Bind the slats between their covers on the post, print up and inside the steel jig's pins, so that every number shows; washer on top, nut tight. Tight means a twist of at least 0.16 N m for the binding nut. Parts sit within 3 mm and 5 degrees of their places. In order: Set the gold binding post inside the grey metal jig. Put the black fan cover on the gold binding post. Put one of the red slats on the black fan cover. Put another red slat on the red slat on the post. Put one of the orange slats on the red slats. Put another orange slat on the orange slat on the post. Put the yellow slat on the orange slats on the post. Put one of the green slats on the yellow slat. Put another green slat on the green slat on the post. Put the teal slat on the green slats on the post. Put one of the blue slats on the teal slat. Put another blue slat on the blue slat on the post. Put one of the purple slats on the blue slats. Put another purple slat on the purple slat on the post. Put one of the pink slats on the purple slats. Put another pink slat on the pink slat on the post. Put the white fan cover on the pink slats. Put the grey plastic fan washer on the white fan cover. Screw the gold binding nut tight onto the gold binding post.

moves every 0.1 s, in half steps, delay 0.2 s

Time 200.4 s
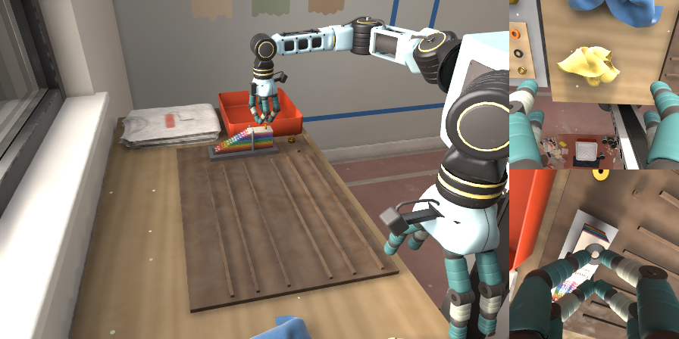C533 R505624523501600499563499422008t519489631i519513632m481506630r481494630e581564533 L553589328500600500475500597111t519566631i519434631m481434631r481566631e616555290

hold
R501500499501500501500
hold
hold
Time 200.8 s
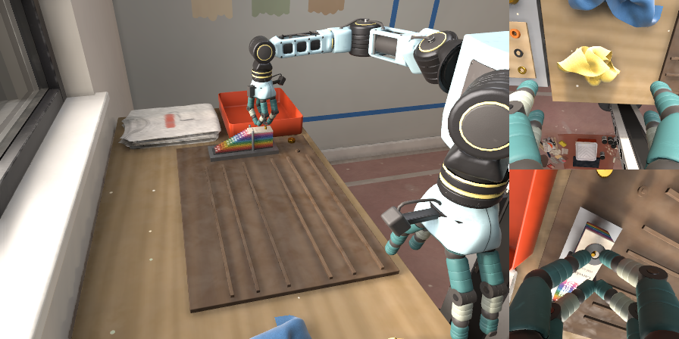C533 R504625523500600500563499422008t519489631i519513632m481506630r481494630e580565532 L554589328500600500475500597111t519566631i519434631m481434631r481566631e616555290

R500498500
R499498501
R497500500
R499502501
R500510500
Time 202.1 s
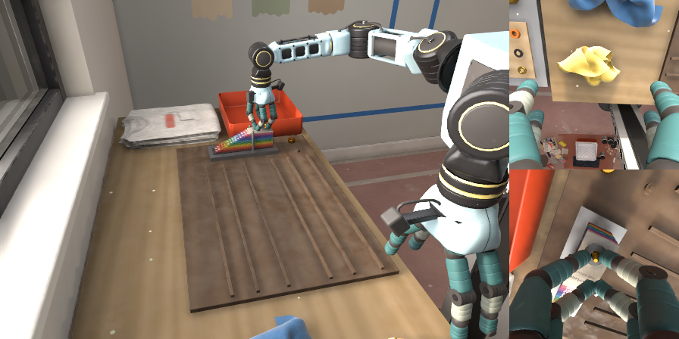C533 R503630523500600500563500422008t519489631i519513632m481506630r481494630e579566532 L554589328500600500475500597111t519566631i519434631m481434631r481566631e616555290

Rt500502499i500494497m500500499r500500499
Rt500494499i500503498m500510500r500490500
Rt500488500i500510499m500516501r500484501
Rt500488500i500512500m500515501r500485501
Ri500509500r500490501
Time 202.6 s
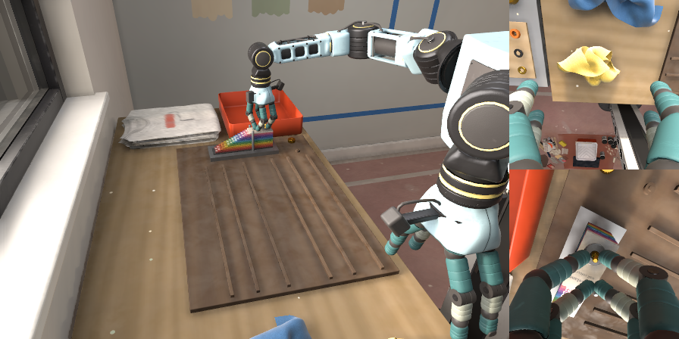C533 R503630523501600499563499422008t519488631i519512631m481508630r481492630e579567532 L554589328500600500475500597111t519566631i519434631m481434631r481566631e616555290

Ri500504500
hold
R504496498
R506480500
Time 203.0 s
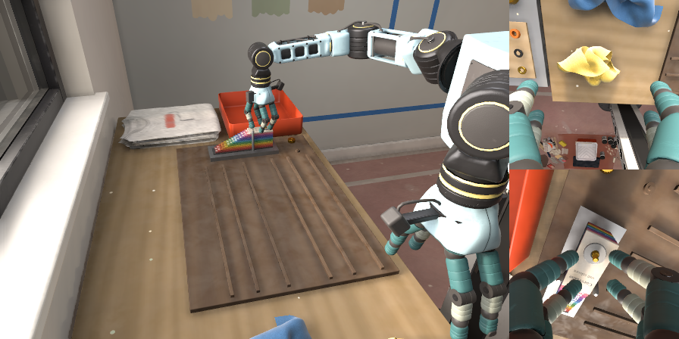C533 R503630523501600499563499422031t519476631i519523631m481523631r481477631e579567532 L554589328500600500475500597111t519566631i519434631m481434631r481566631e616555290

R513460504
R537446515501492501500
R568446530500484500500
R594466543500476500500
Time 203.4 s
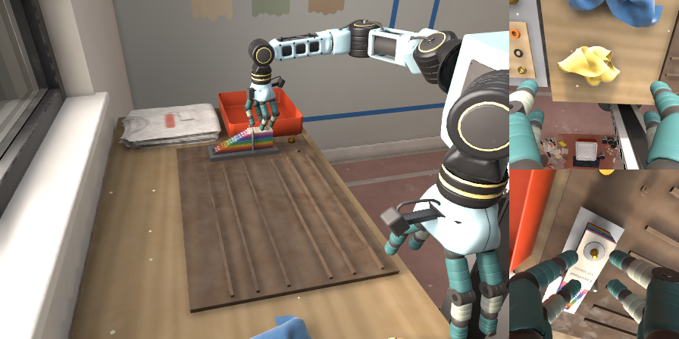C533 R504626524500600499563499423031t519476631i519523631m481523631r481477631e580566532 L554589328500600500475500597111t519566631i519434631m481434631r481566631e616555290

R607494549500474500500e590430520
R598534544500472500500e578446512
R582570535499470499500
R555598523499470499500
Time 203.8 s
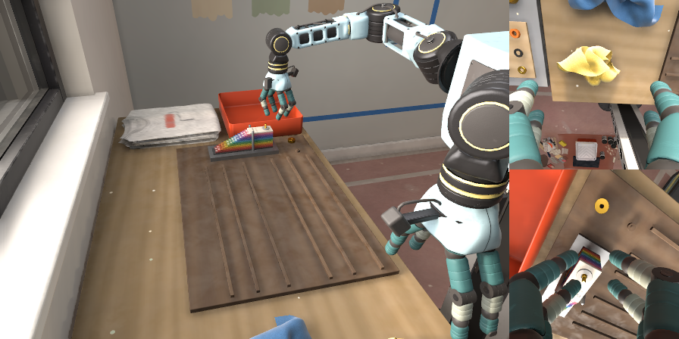C533 R518622530499600500572501431031t519476631i519523631m481523631r481477631e592555536 L554589328500600500475500597111t519566631i519434631m481434631r481566631e616555290

R533608514499472499500
R516594506
R509570502500490500500
R506540500
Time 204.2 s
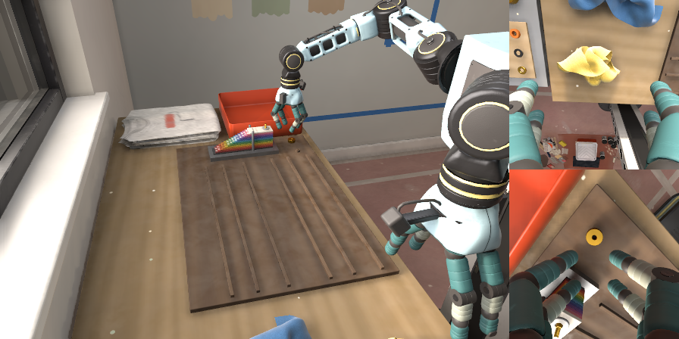C533 R527637534500600499583499444031t519476631i519523631m481523631r481477631e598552537 L554589328500600500475500597111t519566631i519434631m481434631r481566631e616555290

R504518498
hold
hold
hold
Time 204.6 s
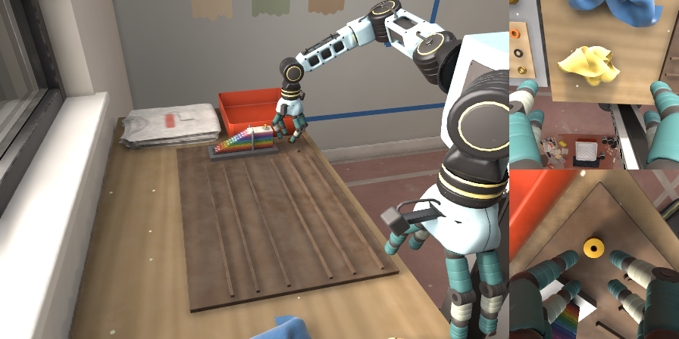C533 R527644534500600499584499446031t519476631i519523631m481523631r481477631e595554537 L554589328500600500475500597111t519566631i519434631m481434631r481566631e616555290

R504512501
R506524503
R506530503
R504526501
R503516500
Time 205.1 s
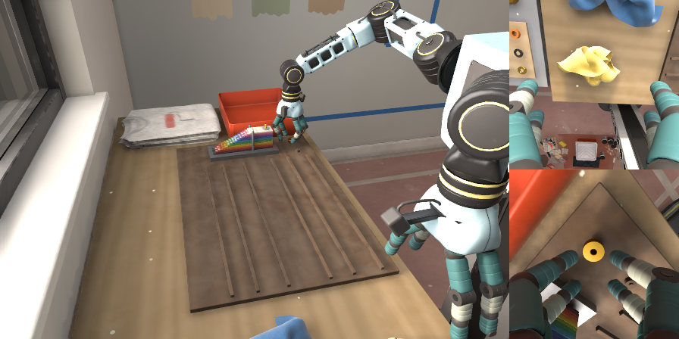C533 R527647535500600499584499446031t519476631i519523631m481523631r481477631e595555536 L554589328500600500475500597111t519566631i519434631m481434631r481566631e616555290

R501508499501500501500
hold
hold
hold
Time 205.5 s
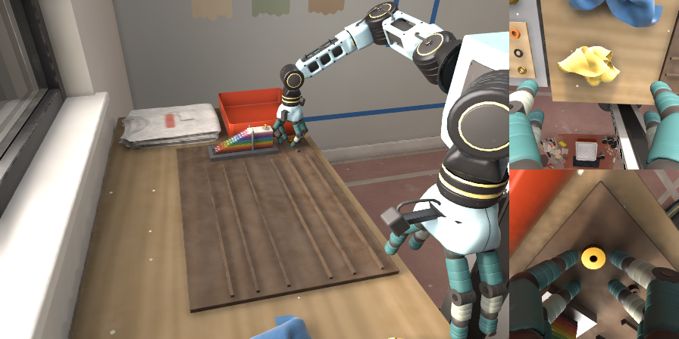C533 R528650535500600500584500446031t519476631i519523631m481523631r481477631e594556536 L554589328500600500475500597111t519566631i519434631m481434631r481566631e616555290

Rt500505500i500495500m500495500r500506500
hold
Rt500505500i500495500
Rt500505500i500495500m500495500r500506499
Rt499500500i500499500m500495500r500506499
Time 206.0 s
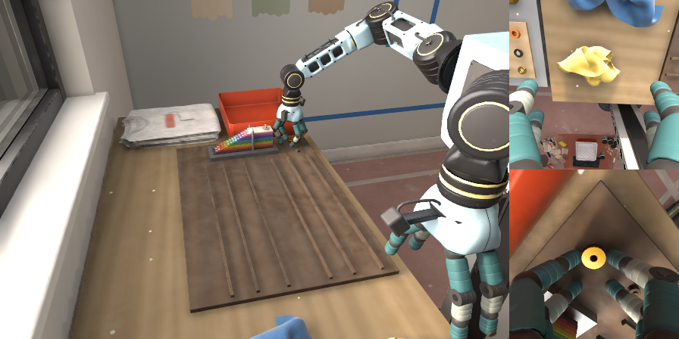C533 R527650535500600500584500446024t519480631i519520631m481520631r481480632e594556536 L554589328500600500475500597111t519566631i519434631m481434631r481566631e616555290

Ri500501500m500495500r500506500
Rt500500499m500495500r500505500
Rm500495500r500505500
Rm500495500r500505500
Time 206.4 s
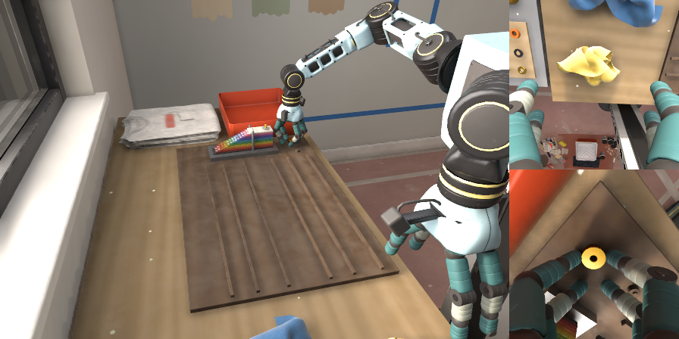C533 R528650535500600500584500446024t518480631i519520631m481514631r481486631e594556536 L554589328500600500475500597111t519566631i519434631m481434631r481566631e616555290

Rm500495500r500505500
Rm500495500r500505500
Ri500499500m500495500r500506500
Rt500501500i500497499m500498499r500503499
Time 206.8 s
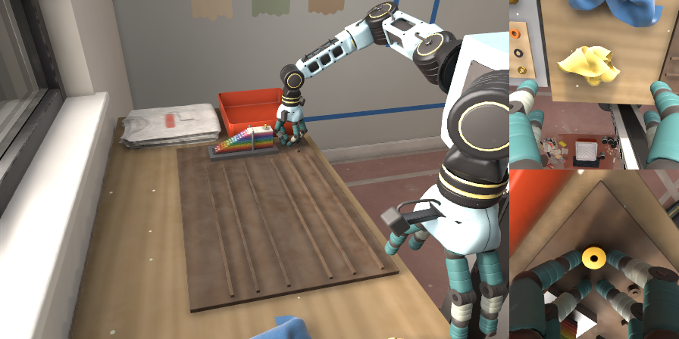C533 R527650535500600500584500446024t519480631i519520631m481509631r481490631e594556536 L554589328500600500475500597111t519566631i519434631m481434631r481566631e616555290

Rt500505499i500491497m500494497r500508496
Rt500508498i500486496m500490495r500512494
Rt500509497i500486495m500489494r500513493
R503494500i500487496r500512494
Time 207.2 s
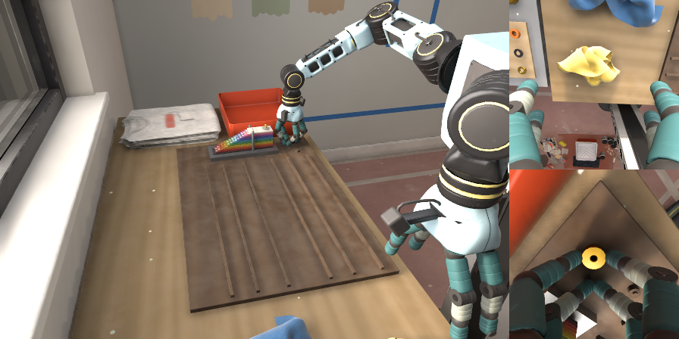C533 R528650535500600500584500446021t519481631i519519631m481506630r481493631e594556536 L554589328500600500475500597111t519566631i519434631m481434631r481566631e616555290

R503474500500498500500
R501450499500496500500
R501420499500482500500
R498398496500470500500
R490386491500460500500
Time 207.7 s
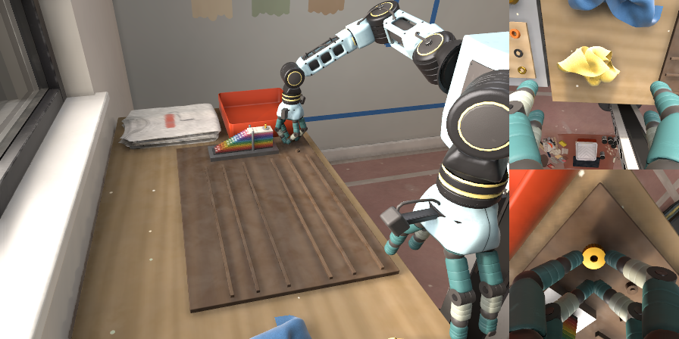C533 R528647535500600500585500447020t519482630i519518631m481505630r481494630e595555536 L554589328500600500475500597111t519566631i519434631m481434631r481566631e616555290

R477388481500454500500
R453406468500452500500
R433430455500452500500
R417462443499454499500
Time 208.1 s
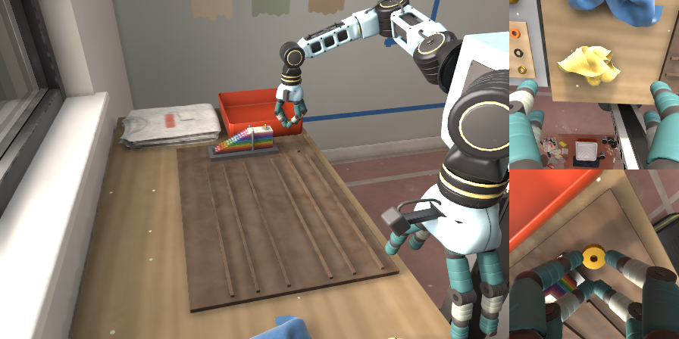C533 R526630533500600500593500464020t519482630i519518631m481505630r481494630e599551537 L554589328500600500475500597111t519566631i519434631m481434631r481566631e616555290

R412488439499456499500
R428512448500470500500
R450526463
R475524480
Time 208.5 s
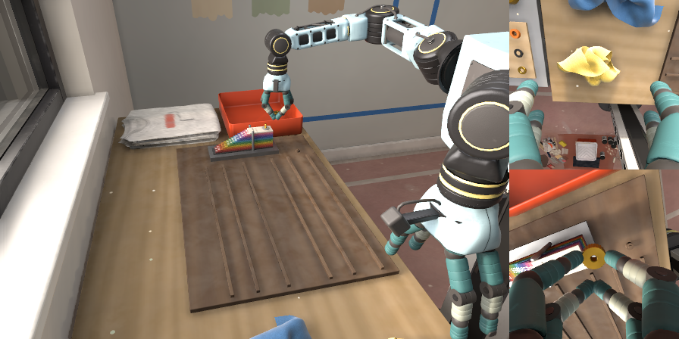C533 R514621526501600500599499490020t519482630i519518631m481505630r481494630e589558535 L554589328500600500475500597111t519566631i519434631m481434631r481566631e616555290

hold
R498504496
hold
hold
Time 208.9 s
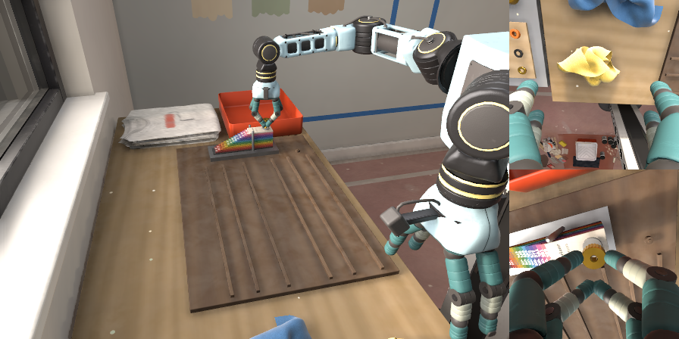C533 R507625521501600500600499497020t519482630i519518631m481505630r481494630e583563533 L554589328500600500475500597111t519566631i519434631m481434631r481566631e616555290

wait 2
R501500501
R501502501
R501506501
R503508500
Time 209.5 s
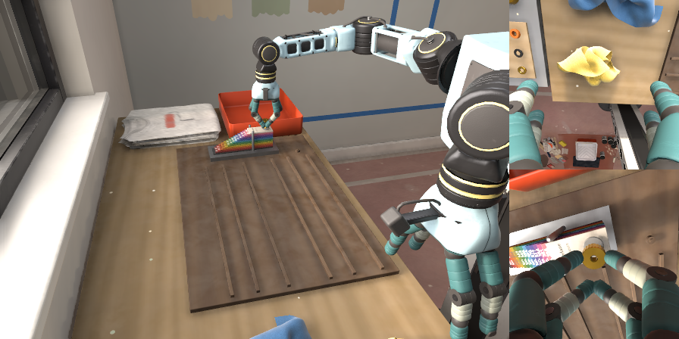C533 R507625521500600500600500496020t519482630i519518631m481505630r481494630e582564533 L554589328500600500475500597111t519566631i519434631m481434631r481566631e616555290

R501510499
R501508499
R501508499
R503506500
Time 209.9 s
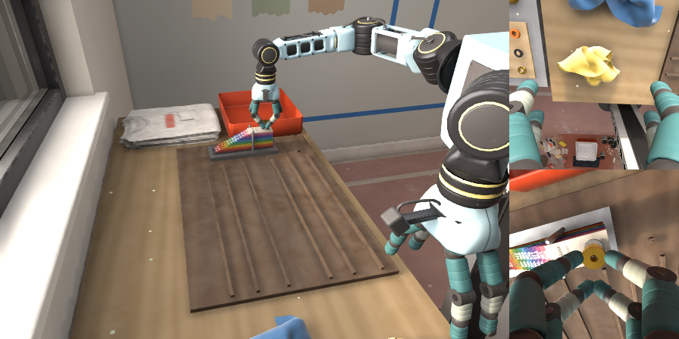C533 R507627521500600500600500496020t519482630i519518631m481505630r481494630e582564533 L554589328500600500475500597111t519566631i519434631m481434631r481566631e616555290

hold
hold
hold
hold
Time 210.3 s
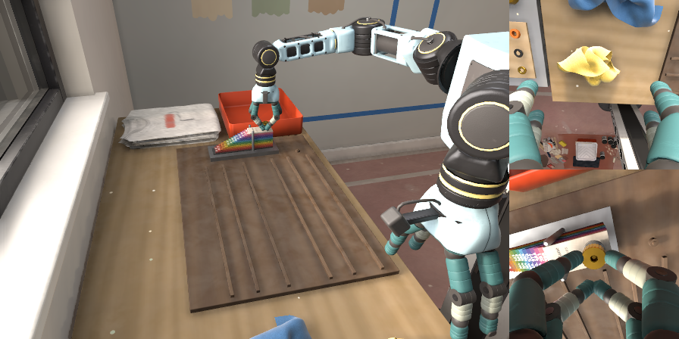C533 R507628521500600500600500496020t519482630i519518631m481505630r481494630e582564533 L554589328500600500475500597111t519566631i519434631m481434631r481566631e616555290

R499500499500520500500
R494500500500546500500
R489500503500588500500
R485500508500622500500
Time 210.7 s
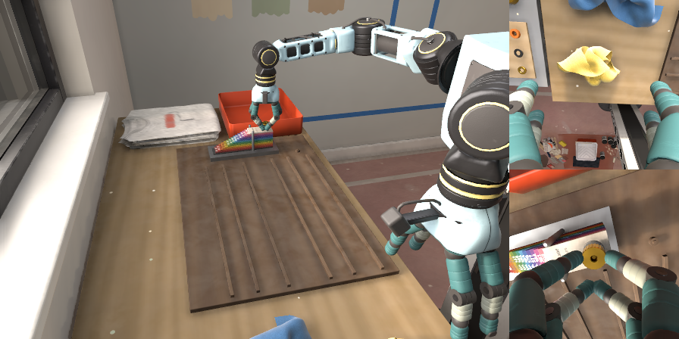C533 R507628521500600500600500491020t519482630i519518631m481505630r481494630e582564533 L554589328500600500475500597111t519566631i519434631m481434631r481566631e616555290

R484500512500644500500
R485500516500652500500
R490500520500656500500
R494502521500656500500
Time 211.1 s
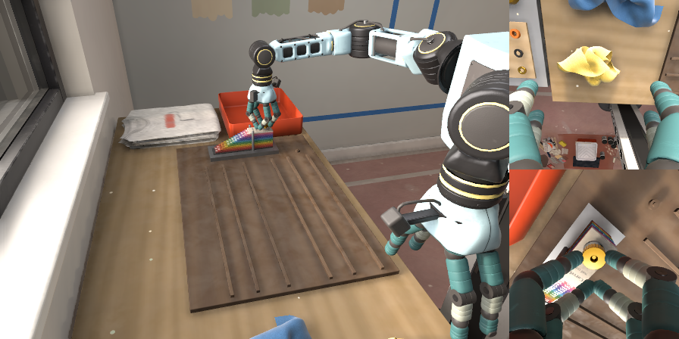C533 R504628522501600500573500432020t519482630i519518631m481505630r481494630e580566532 L554589328500600500475500597111t519566631i519434631m481434631r481566631e616555290

R498500523500656500500
R504500522501656501500
R508500524501658501500
R515500522501658501500
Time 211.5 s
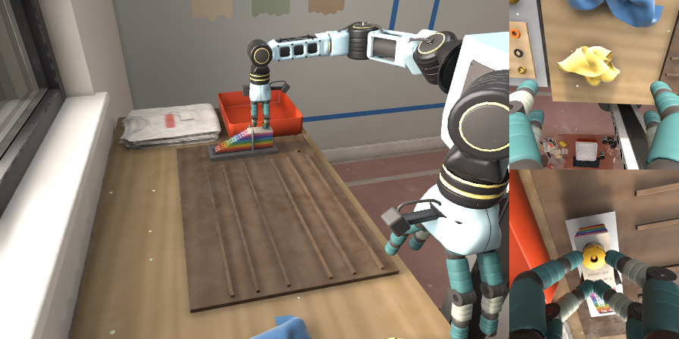C533 R503628526501600499494499400020t519482630i519518631m481505630r481494630e579567531 L554589328500600500475500597111t519566631i519434631m481434631r481566631e616555290

R519500518500658500500
R522500515500656500500
R524500509500656500500
R527500503500656500500
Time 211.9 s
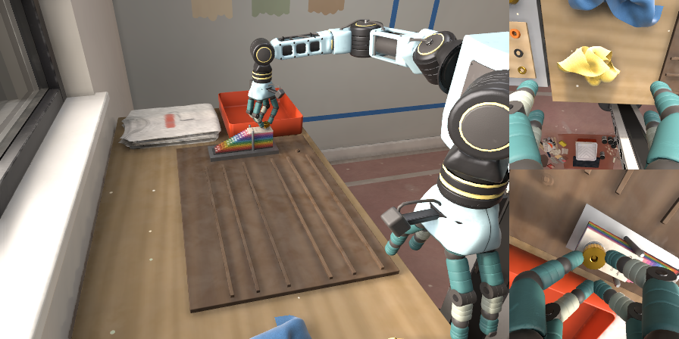C533 R505628529500600500419500442020t519482630i519518631m481505630r481494630e581566532 L554589328500600500475500597111t519566631i519434631m481434631r481566631e616555290

R527500497500658500500
R527500492500658500500
R525500488500658500500
R521500484500658500500
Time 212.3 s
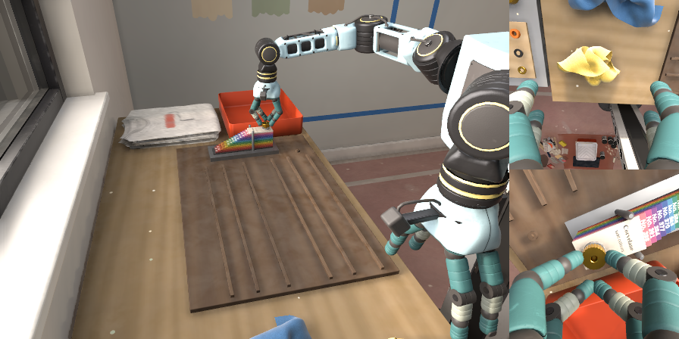C533 R508628530500600500404500526020t519482630i519518631m481505630r481494630e584563534 L554589328500600500475500597111t519566631i519434631m481434631r481566631e616555290

R516500479500656500500
R510500477500656500500
R506500476500656500500
R502500474500658500500
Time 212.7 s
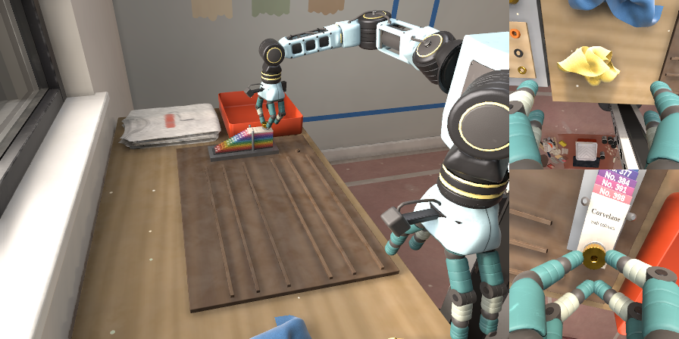C533 R511628527500600501459499591020t519482630i519518631m481505630r481494630e586560535 L554589328500600500475500597111t519566631i519434631m481434631r481566631e616555290

R496500475499658501500
R491500478499654501500
R491500483500630500500
R491500489499600499500
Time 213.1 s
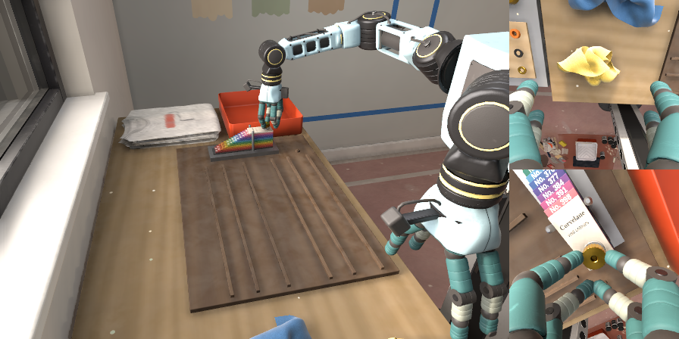C533 R511628524500600501535499594020t519482630i519518631m481505630r481494630e586560535 L554589328500600500475500597111t519566631i519434631m481434631r481566631e616555290

R495500493500562500500
hold
R501500499
hold
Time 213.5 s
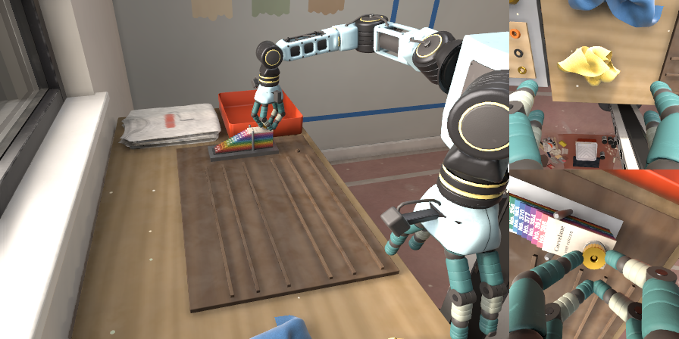C533 R509628522500600500585500553020t519482630i519518631m481505630r481494630e584562534 L554589328500600500475500597111t519566631i519434631m481434631r481566631e616555290

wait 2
R503500500500496500500t500504499i500493498m500495498r500506498
R503500500500490500500t500499500i500499500m500499500r500499500
R504500501500474500500t500498500i500502500m500502500r500498500
R507500504499452499500t500496500i500504500m500504500r500496500
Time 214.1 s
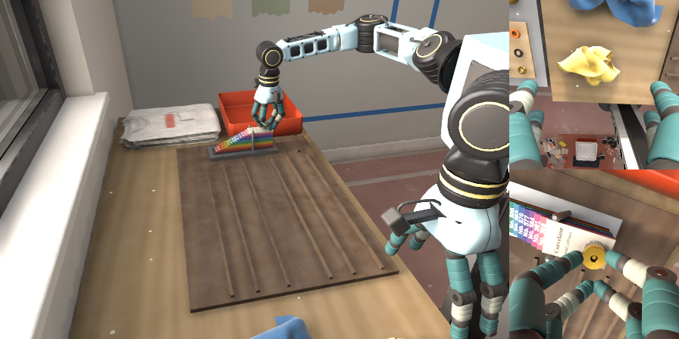C533 R509628522500600501586499552021t519482630i519519631m481506630r481493631e584562534 L554589328500600500475500597111t519566631i519434631m481434631r481566631e616555290

R512500508500416500500t500493500i500507500m500513500r500488500
R513498515499386501500i500507499m500515500r500486500
R514498518499366501500t500499501i500503500m500513501r500488500
R511498521500358500500i500499500
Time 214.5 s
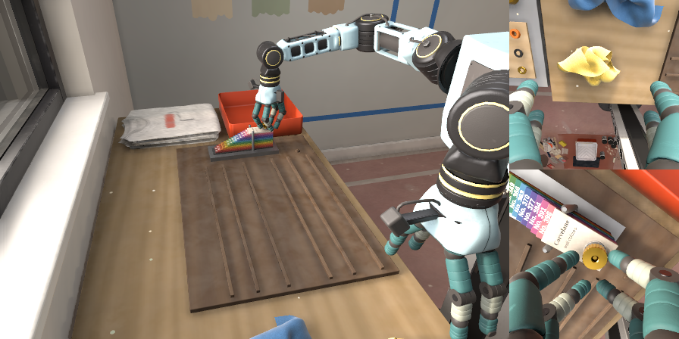C533 R510629523501600501566499575032t519476631i519524631m481513630r481486631e585562534 L554589328500600500475500597111t519566631i519434631m481434631r481566631e616555290

R507498522500356500500t500502500
R501498523500354500500m500502500
R497498521500354500500
R491498519500354500500
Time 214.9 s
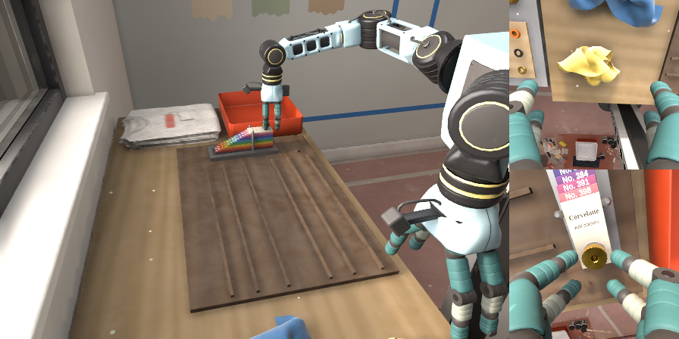C533 R512629526500600500492500600032t519476631i519524631m481522631r481477631e586560535 L554589328500600500475500597111t519566631i519434631m481434631r481566631e616555290

R488498516500354500500
R485498513500354500500
R483498509501354501500
R482500505500354503500
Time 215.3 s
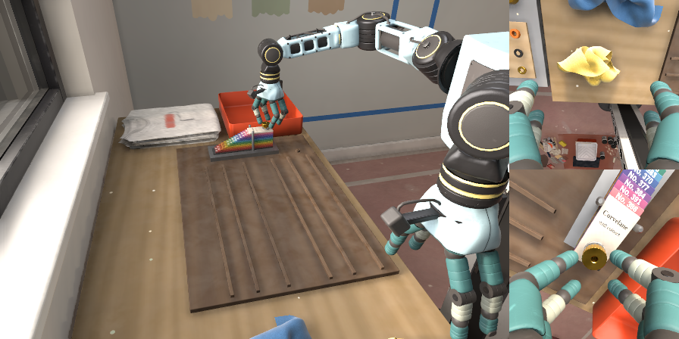C533 R510628529500600500421500562031t519476631i519524631m481523631r481477631e586561534 L554589328500600500475500597111t519566631i519434631m481434631r481566631e616555290

R480500501499354501500
R480500498500354500500
R481498491500354500500
R482498487501354501500
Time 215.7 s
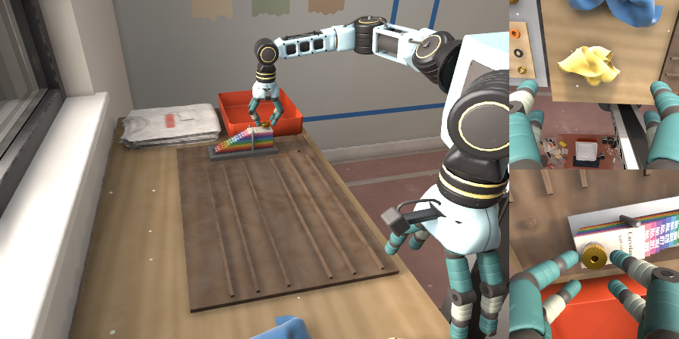C533 R507629530500600500401500484031t519476631i519524631m481523631r481477631e583563534 L554589328500600500475500597111t519566631i519434631m481434631r481566631e616555290

R485498484501354501500
R489498479501354501500
R492498479501356501500
R498498476500354500500
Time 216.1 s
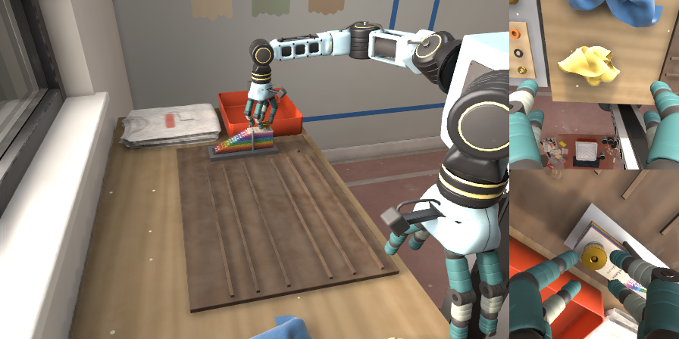C533 R503629528500600500445500417031t519476631i519524631m481523631r481477631e580567532 L554589328500600500475500597111t519566631i519434631m481434631r481566631e616555290

R502498477500354500500
R508498477500354500500
R512498478500354500500
R515498481500358500500
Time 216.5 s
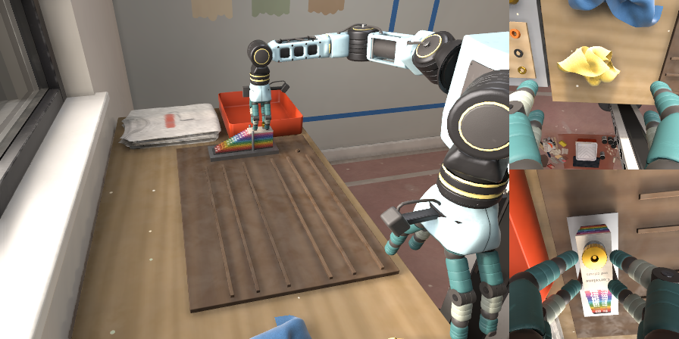C533 R502629525500600500524500403031t519476631i519524631m481523631r481477631e579569531 L554589328500600500475500597111t519566631i519434631m481434631r481566631e616555290

R516498485500378500500
R515498489500406500500
R511500494499442501500
R507498498499470501500
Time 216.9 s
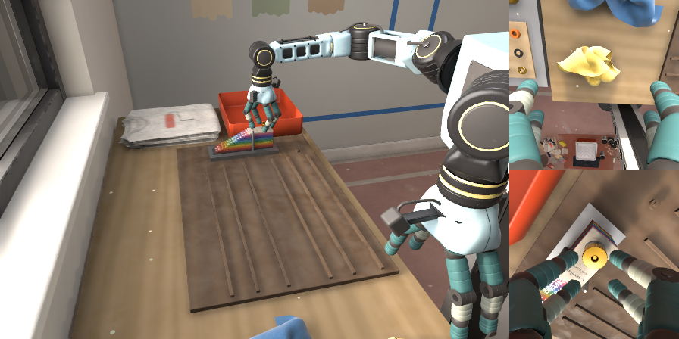C533 R504628522501600500584500446031t519476631i519524631m481523631r481477631e580568532 L554589328500600500475500597111t519566631i519434631m481434631r481566631e616555290

hold
R503498500
hold
hold
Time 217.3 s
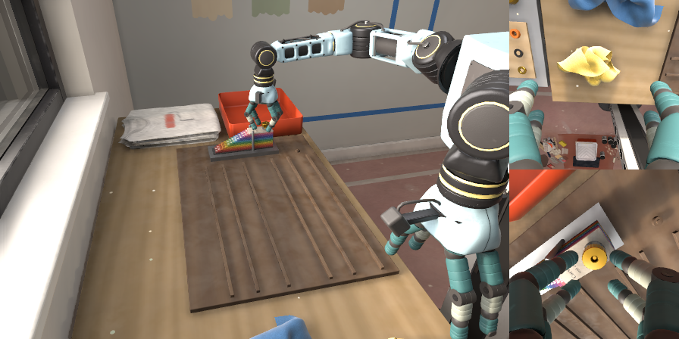C533 R505628522500600500593500463031t519476631i519524631m481523631r481477631e581566533 L554589328500600500475500597111t519566631i519434631m481434631r481566631e616555290

Rt500504500i500495500m500495500r500505500
R504496498
R503496500500502500500t500504500i500495500
R503496500t500504500i500495500m500495500r500505500
Rt500504500i500499500
R501498499500506500500t500502499i500495498m500497499r500503499
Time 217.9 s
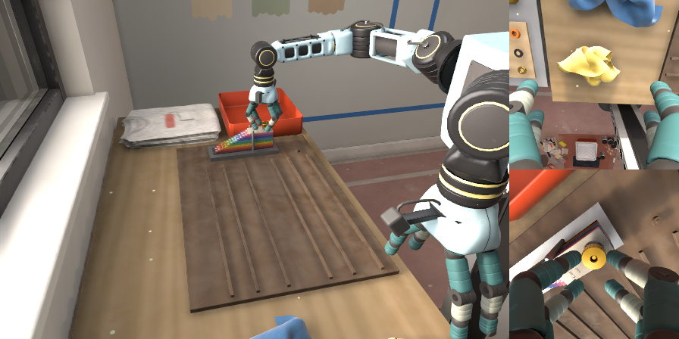C533 R505628522500600500593500463024t519480631i519520631m481519631r481481631e581566533 L554589328500600500475500597111t519566631i519434631m481434631r481566631e616555290

R500498500500520500500t500504498i500490496m500493497r500507497
R497498503500540500500t500507497i500485495m500490496r500510496
R492498506500576500500i500487495
R489496512500610500500t500509498i500487496m500493498r500507498
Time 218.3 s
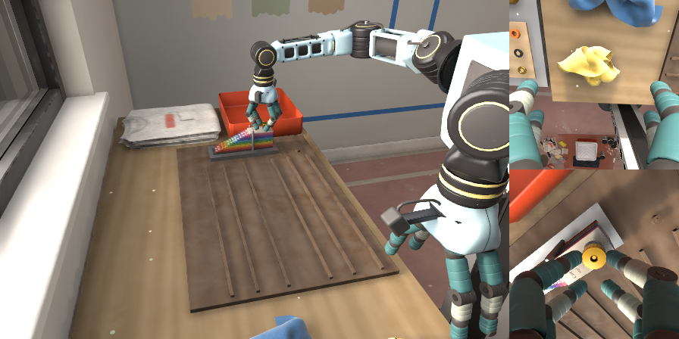C533 R505628522500600499591500459022t519481631i519519631m481515630r481485630e581567532 L554589328500600500475500597111t519566631i519434631m481434631r481566631e616555290

R489498515501634499500r500503499e488506495
R491498519501644499500m500498499
R497498521500646500500i500486495
R501498523500648500500
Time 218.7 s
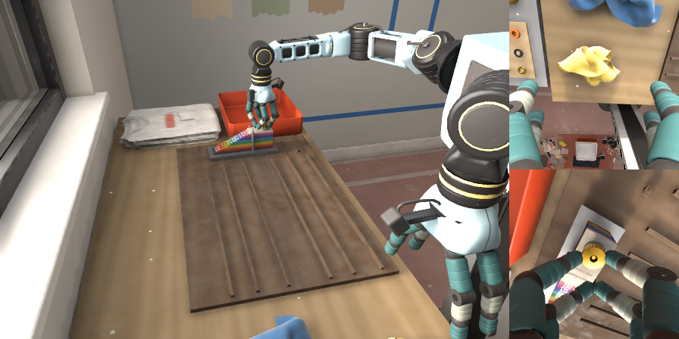C533 R503628523500600499558499419020t518482631i519518631m481507627r481493627e579568532 L554589328500600500475500597111t519566631i519434631m481434631r481566631e616555290

R507498522500648500500
R511498521500648500500
R515498519501648499500
R518498516501648499500
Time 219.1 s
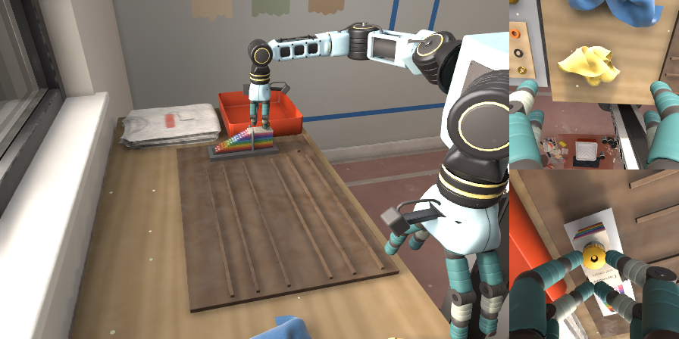C533 R503628527500600499479499402020t518482631i519518631m481507627r481493627e579567532 L554589328500600500475500597111t519566631i519434631m481434631r481566631e616555290

R522498512500648500500
R524498509500648500500
R527498503500648500500
R525498499500648500500
